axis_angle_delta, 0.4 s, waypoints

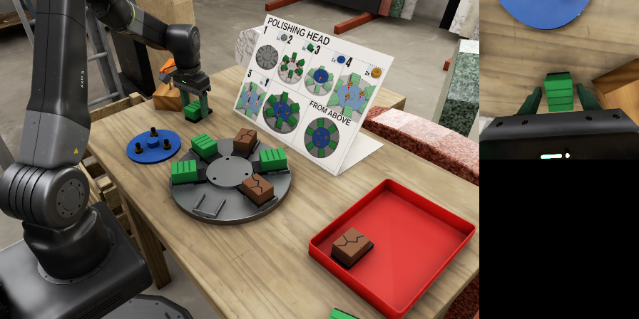R 532 239 28, 0 0 -100, -22 97 0, 66. Base. Camera 67 -642 631, 44 63 -64, 79 -61 -6

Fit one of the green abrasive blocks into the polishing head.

position: 0.0 0.1 0.0; rotation: -0.04 0.66 -0.75 0.4; gripper: 3.4
base: 0.0 0.0 0.0
